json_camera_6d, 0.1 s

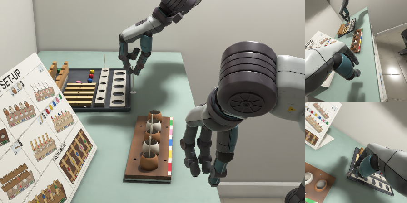R -59 -101 1298, -9 92 38, -99 -10 0, 0, tips 22 48 153, 24 69 155, 9 54 91. L 104 129 786, -1 92 39, 41 36 -84, 20, tips 21 -38 153, 30 -78 155, 6 -78 154. Base. Camera 559, 2 -92 -38
{"right": {"position": [-0.059, -0.101, 1.298], "rotation": [-0.040, 0.378, -0.925, -0.995, -0.100, 0.002], "gripper": 0.000, "thumb": [0.022, 0.048, 0.153], "index": [0.024, 0.069, 0.155], "middle": [0.009, 0.054, 0.091]}, "left": {"position": [0.104, 0.129, 0.786], "rotation": [0.913, -0.148, 0.381, 0.408, 0.356, -0.840], "gripper": 0.020, "thumb": [0.021, -0.038, 0.153], "index": [0.030, -0.078, 0.155], "middle": [0.006, -0.078, 0.154]}, "base": [0.000, 0.000, 0.000]}

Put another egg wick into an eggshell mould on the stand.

{"right": {"position": [-0.038, -0.079, 1.252], "rotation": [-0.039, 0.380, -0.924, -0.995, -0.098, 0.002], "gripper": 0.000, "thumb": [0.022, 0.049, 0.153], "index": [0.025, 0.068, 0.155], "middle": [0.009, 0.054, 0.090]}, "left": {"position": [0.104, 0.129, 0.786], "rotation": [0.913, -0.148, 0.381, 0.408, 0.358, -0.840], "gripper": 0.020, "thumb": [0.021, -0.038, 0.153], "index": [0.030, -0.078, 0.155], "middle": [0.006, -0.078, 0.154]}, "base": [0.000, 0.000, 0.000]}
